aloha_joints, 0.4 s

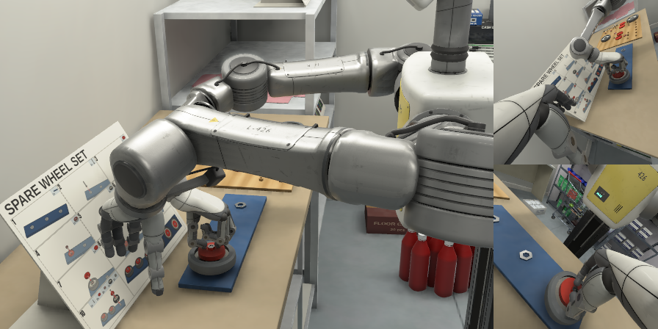R joints 93 9 -95 55 -48 97 46, 495 126 64, -1 2 -100, -98 -21 0, 4, tips 17 36 122, 19 66 124, 7 47 76, -11 44 68. L joints 57 112 -51 121 124 -51 -22, 501 444 231, 0 0 -100, -71 70 0, 104, tips 9 10 133, 25 -112 135, 6 -113 135, -11 -113 131. Torso joints 652. Base. Camera 189 1121 708, 20 -89 -41, -98 -20 -4
[0.997, 1.948, -0.885, 2.104, 2.161, -0.893, -0.392, 1.00, 0.009, 0.010, 0.133, 0.025, -0.112, 0.135, 0.006, -0.113, 0.135, -0.011, -0.113, 0.131, 1.628, 0.151, -1.651, 0.962, -0.842, 1.685, 0.808, 0.04, 0.017, 0.036, 0.122, 0.019, 0.066, 0.124, 0.007, 0.047, 0.076, -0.011, 0.044, 0.068, 0.652, 0.000, 0.000, 0.000]

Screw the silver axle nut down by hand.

[0.997, 1.947, -0.885, 2.105, 2.160, -0.893, -0.390, 1.00, 0.009, 0.010, 0.133, 0.025, -0.112, 0.135, 0.006, -0.113, 0.135, -0.011, -0.113, 0.131, 1.771, 0.016, -1.726, 0.969, -1.137, 1.866, 0.072, 0.04, 0.018, 0.036, 0.122, 0.019, 0.066, 0.124, 0.006, 0.047, 0.080, -0.011, 0.044, 0.071, 0.652, 0.000, 0.000, 0.000]
